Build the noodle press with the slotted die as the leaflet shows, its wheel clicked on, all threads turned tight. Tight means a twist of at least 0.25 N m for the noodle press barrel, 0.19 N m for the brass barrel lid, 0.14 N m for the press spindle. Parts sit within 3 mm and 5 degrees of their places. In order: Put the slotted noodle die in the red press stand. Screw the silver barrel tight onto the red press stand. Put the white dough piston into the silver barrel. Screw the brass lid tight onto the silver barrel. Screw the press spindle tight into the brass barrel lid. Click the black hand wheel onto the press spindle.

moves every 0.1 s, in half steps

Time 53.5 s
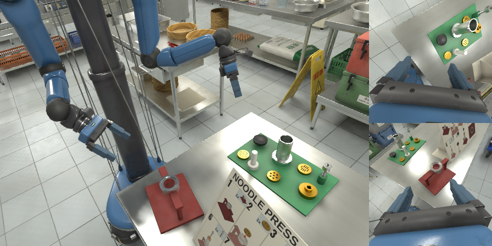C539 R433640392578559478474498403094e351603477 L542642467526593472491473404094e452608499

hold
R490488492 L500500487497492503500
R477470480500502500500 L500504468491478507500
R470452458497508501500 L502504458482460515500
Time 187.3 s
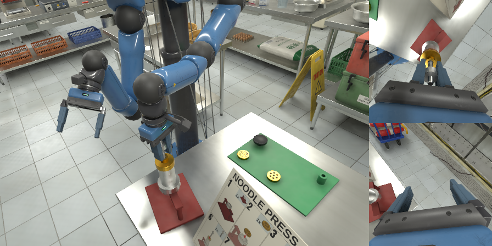C539 R408613381480562424407465496094e429648460 L470632374500600500433500426027e504587445

L501500503500602500500
L499500502500586500500
L499500502500568500500
L499500502500552500500
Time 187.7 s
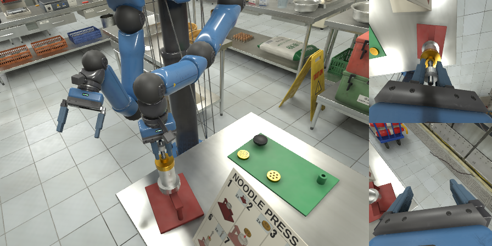C539 R408613381480562424407465496094e429648460 L470632374500600500403500476027e504587445

L499500502500534500500
L500500500500518500500
L500500500500510500500
hold
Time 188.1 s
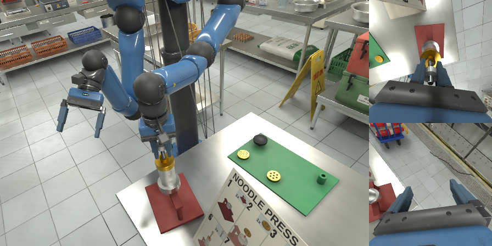C539 R408613382480562424407465496094e429648460 L470632374500600500401500487027e504587445

hold
L500500500500502500517
hold
hold
hold
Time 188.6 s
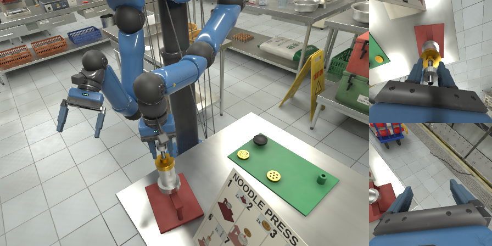C539 R408613381480562424407465496094e429648460 L470632374500600500401500488044e504587445

hold
hold
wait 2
L500470500
L502440501497500501500
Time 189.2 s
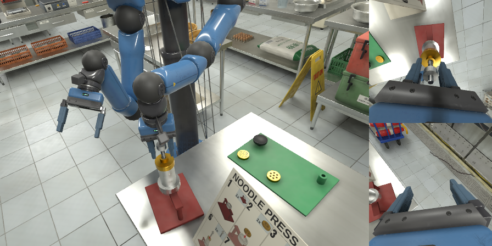C539 R408613381480562424407465496094e429648460 L470629374500600500401500488044e504586445

L504428501492500504500
L503436503487500506500
L501458498480500510500
L501482496472500514500
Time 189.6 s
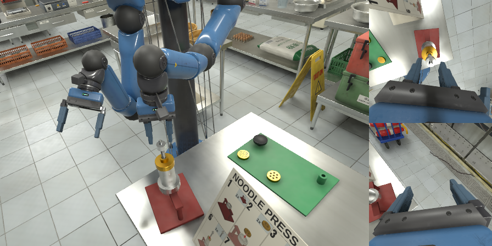C539 R408613381480562424407465496094e429648460 L470616374495599490401494488044e504591446

L506484500468500514500
L514476507468498514500
L528474518466496514500
L543480530466496514500
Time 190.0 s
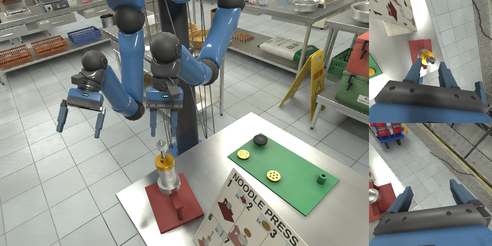C539 R408613381480562424407465496094e429648460 L474612375485592465402480490044e508609452

L562496542469494510500
L575512551471490505504
L580526557477488498500
L580536557485488495514
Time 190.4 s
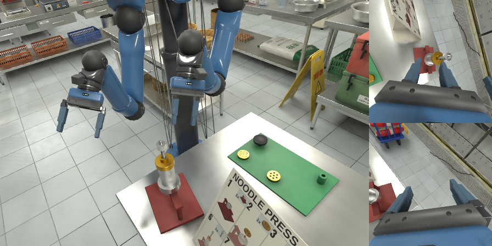C539 R408613381480562424407465496094e429648460 L489613386484581444404474489048e517629464

L580544557490486492500
L578550557494486492510
L578552557497486490500
L577554554499484489510
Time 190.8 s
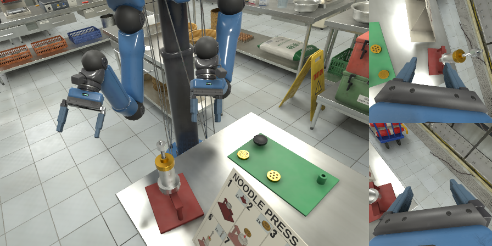C539 R408613381480562424407465496094e429648460 L506624399494578438404478481068e526643479

L577558554501484490500
L577560554501486490500
L575560553501486490500
L573562553501486490500
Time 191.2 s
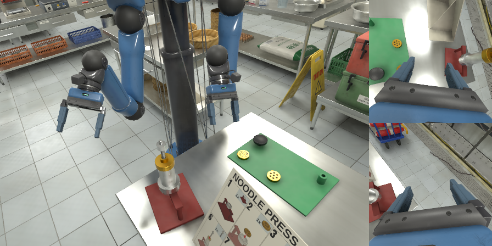C539 R408613381480562424407465496094e429648460 L523637411507578438406485470078e534652497

L573562553503486491500
L573564553503484491503
L572564550503486491500
L572564550501486490500
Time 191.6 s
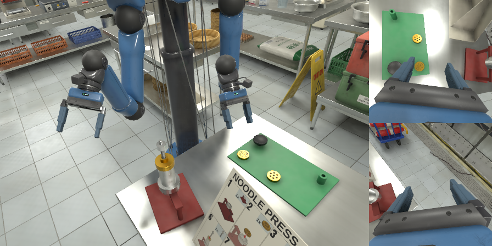C539 R408613381480562424407465496094e429648460 L540651423519579441409492460079e540656517

L570566548498486489500
L570568543494486487500
L569568541491488489500
L567566538493492489500
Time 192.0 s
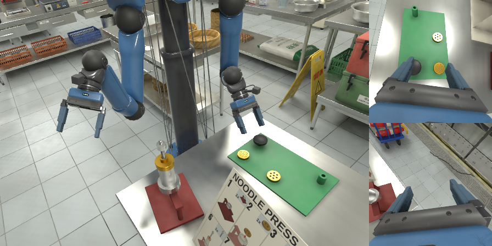C539 R408613381480562424407465496094e429648460 L555666433531574441413498451081e543655540

L558562528496496492500
L543554515497498497500
L526540505499498497500
L513524500
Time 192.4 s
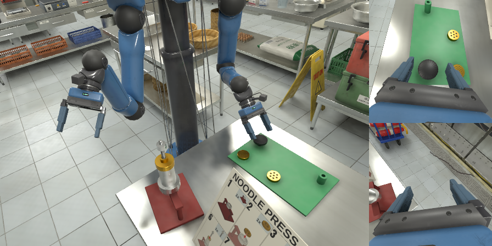C539 R408613382480562424407465496094e429648460 L565678437535572440414500449081e541653550

L505510498
hold
hold
hold
L498514499
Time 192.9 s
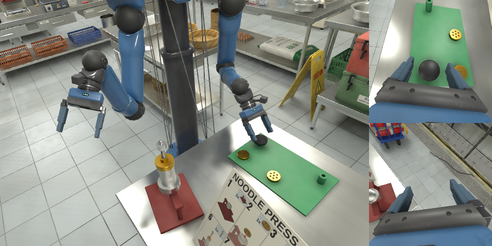C539 R408613381480562424407465496094e429648460 L566680437536572440414500449081e540653550

L499530497499500502500
L500532500
L502526501
L500518500
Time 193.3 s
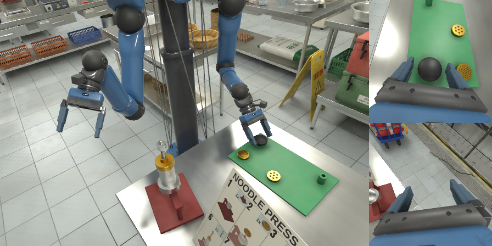C539 R408613381480562424407465496094e429648460 L566686436535572440414500449081e540653551

L499510502
hold
L500500500
L500500500500500500469
hold
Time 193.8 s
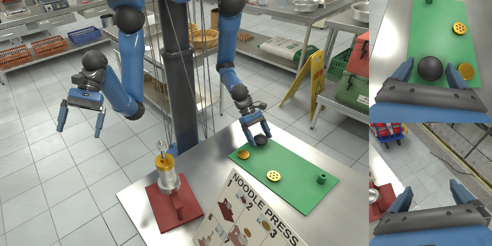C539 R408613381480562424407465496094e429648460 L566687437535572440414500449081e540653551

hold
hold
hold
hold
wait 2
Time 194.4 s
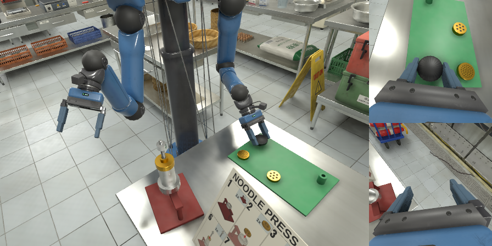C539 R408613381480562424407465496094e429648460 L566687437535572440414500449058e540653551

L491472495
L481446487
L464434477500502500500
L446430467500506500500
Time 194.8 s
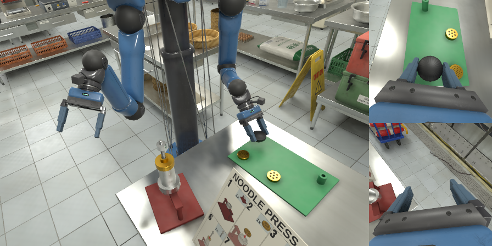C539 R408613382480562424407465496094e429648460 L561678434535572440414500449058e542654547

L435428461500510500500
L432430458500512500500
L432434458500514500500
L430436457502516501500
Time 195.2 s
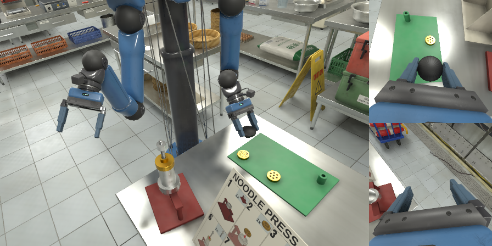C539 R408613381480562424407465496094e429648460 L547662425530572437410500457058e543656532

L428436456500516500500
L429436454499516502500
L429438454499516502500
L427440454500516500500
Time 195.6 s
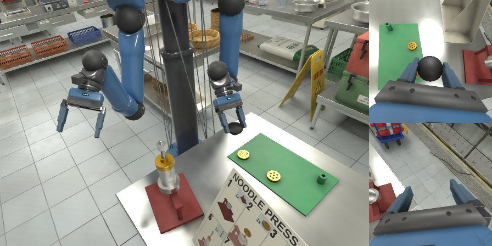C539 R408613381480562424407465496094e429648460 L531648415522572434405500468058e538656513

L426442456500516500500
L426440456500516500500
L427440454500516500500
L427442454500516500500
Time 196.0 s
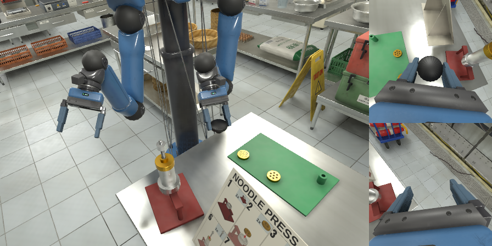C539 R408613381480562424407465496094e429648460 L514635404514572432402500480058e528650495

L425444453499516502500
L426442451499516502500
L426444451500516500500
L426446451500516500500
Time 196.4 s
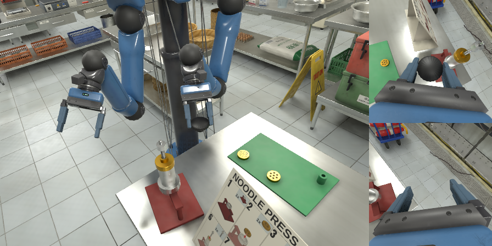C539 R408613381480562424407465496094e429648460 L497623393505572431400500492058e518641480

L426446451497516501500
L427448449497514501500
L425452447500512500500
L430456446500510500500
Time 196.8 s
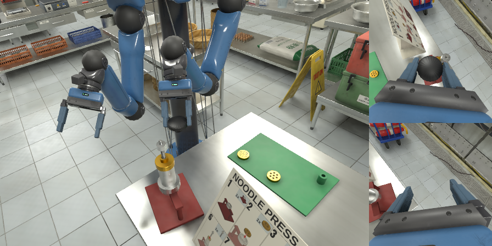C539 R408613381480562424407465496094e429648460 L481611382498572431400500503058e509628468

L439468449
L454484456499504502500
L474500472
L492510487
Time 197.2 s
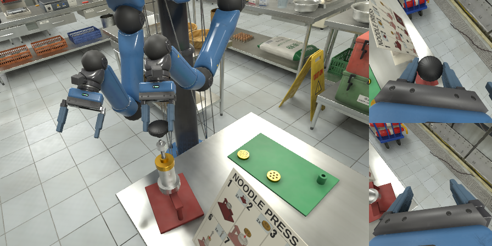C539 R408613381480562424407465496094e429648460 L470607372496573431400500506058e503619462

L499508496
hold
hold
hold
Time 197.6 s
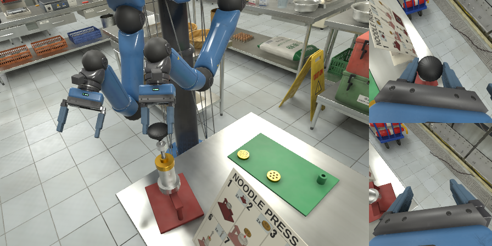C539 R408613381480562424407465496094e429648460 L470608372495572431400499506058e504620463

L501510498498498499500
L501518496499498497500
L501522498
L502524501
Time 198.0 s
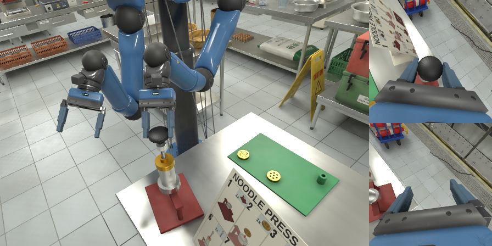C539 R408613382480562424407465496094e429648460 L470612371497572430400501505058e504621464

L501528503
L501526498
L500528500
L501536498
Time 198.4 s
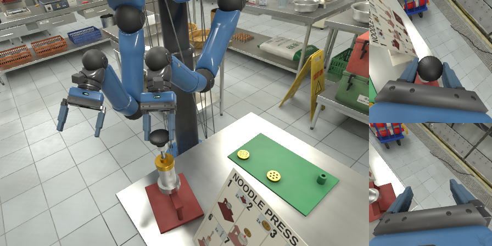C539 R408612382480561424407465496094e429648460 L470614371496570429400500505058e505623465

L501542498
L501544498
hold
hold
L501530498
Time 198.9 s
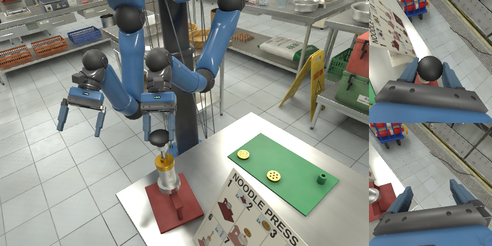C539 R408612382480561424407465496094e429648460 L470614371496569428400500505058e505624466

L501518498
L502508501
L502500501
L502496501
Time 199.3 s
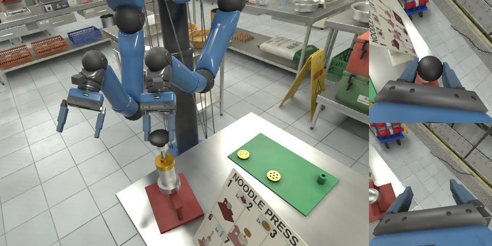C539 R408613381480562424407465496094e429649460 L470615371496571430400500505058e505623465

L502494501
hold
hold
L501498503500500500500
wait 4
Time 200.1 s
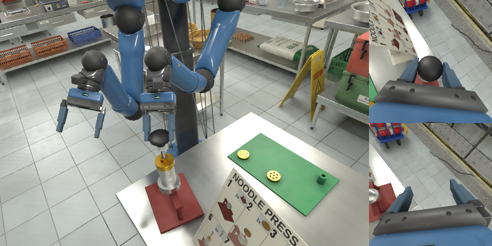C539 R408613381480562424407465496094e429648460 L470615371496572430400500505058e505623465

hold
hold
hold
L502498501500500500528
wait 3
L499500502
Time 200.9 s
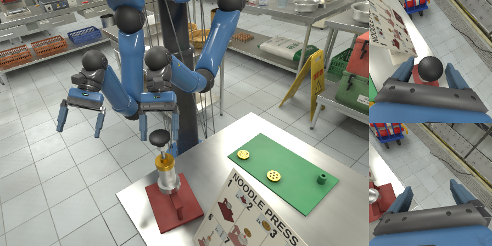C539 R408613381480562424407465496094e429648460 L470614371496572430400500505086e505623465

hold
L500498506
L501484528
L501470553
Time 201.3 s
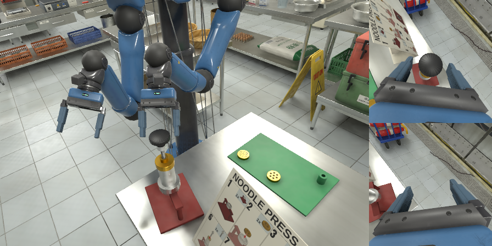C539 R408613381480562424407465496094e429648460 L470612375496572430400500505086e504624465

L503462577
L505460590498500499500
L505464584
L504470567
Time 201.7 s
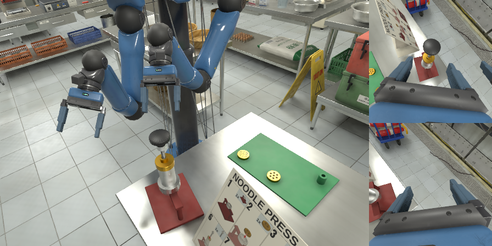C539 R408613382480562424407465496094e429648460 L471604393496571429400500505086e502627471

L503480546
L502488526
L501494511
hold
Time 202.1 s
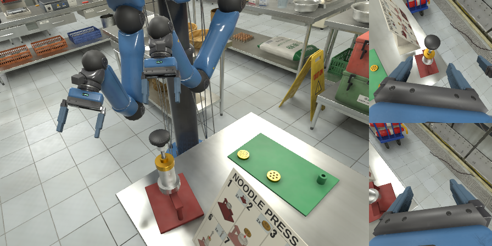C539 R408613381480562424407465496094e429648460 L472601398496571430400500505086e500627473

hold
hold
hold
hold
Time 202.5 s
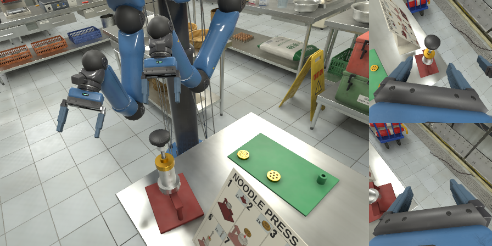C539 R408613381480562424407465496094e429648460 L472601398496571430400500505086e500627473

hold
hold
hold
hold
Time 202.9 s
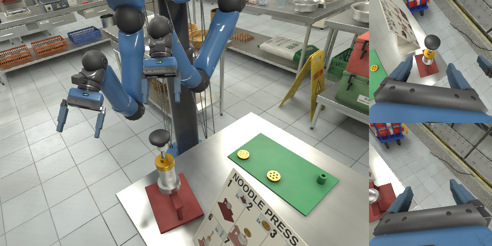C539 R408613381480562424407465496094e429648460 L471601398496571430400500505086e500627473

done
